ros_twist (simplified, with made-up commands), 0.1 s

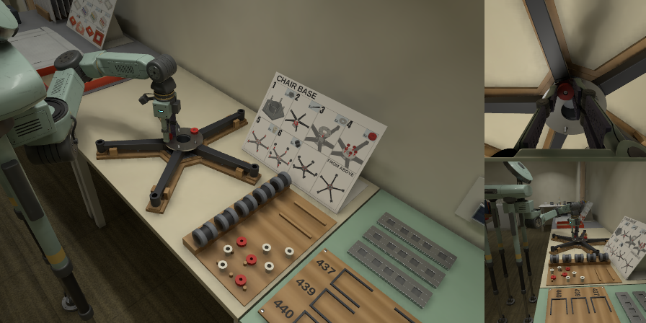R 575 -29 80, 0 0 -100, 81 58 0, 26. Base. Camera 40 -884 828, 55 51 -66, 71 -70 6

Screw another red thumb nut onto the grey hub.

twist: {linear: {x: 0.000, y: 0.000, z: 0.000}, angular: {x: 0.02, y: 0.00, z: 2.08}}
gripper: {position: 0.036}
cmd_vel: {linear: {x: 0.000, y: 0.000}, angular: {z: 0.00}}
